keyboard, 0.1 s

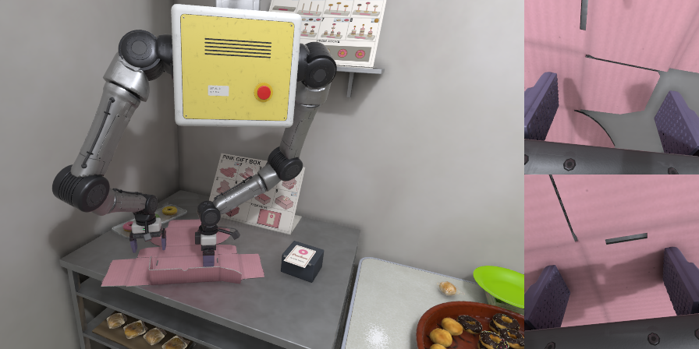R -161 707 1047, 0 100 0, 16 0 -99, 91. L -381 688 1060, 5 100 1, -99 5 -16, 94. Base. Camera 722, 2 34 94, 100 -5 0

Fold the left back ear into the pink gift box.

L> d4 f6
